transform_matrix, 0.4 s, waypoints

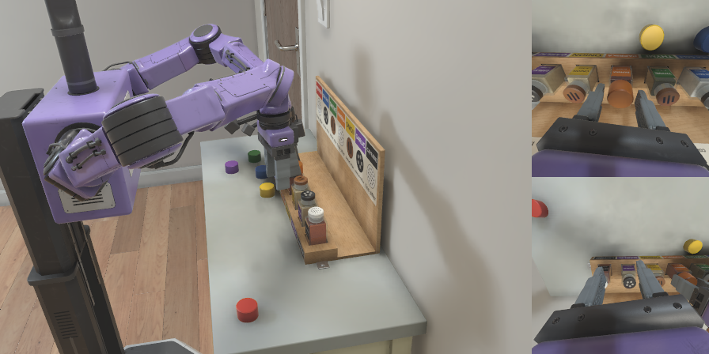R 453 -191 172, -1 1 -100, -18 98 1, 54. L 520 -18 106, 19 -3 -98, 16 99 0, 53. Base. Camera 340 -1089 660, 9 88 -47, 99 -13 -7
right matrix: -0.983 -0.184 -0.005 0.453 -0.185 0.983 0.006 -0.191 0.004 0.007 -1.000 0.172; gripper: 0.054
left matrix: -0.968 0.162 0.194 0.520 0.159 0.987 -0.028 -0.018 -0.196 0.003 -0.981 0.106; gripper: 0.053
base: 0.000 0.000 0.000

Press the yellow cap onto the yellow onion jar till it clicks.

right matrix: -0.983 -0.184 -0.005 0.454 -0.184 0.983 0.006 -0.183 0.004 0.007 -1.000 0.177
left matrix: -0.968 0.161 0.190 0.521 0.158 0.987 -0.029 -0.018 -0.192 0.002 -0.981 0.122
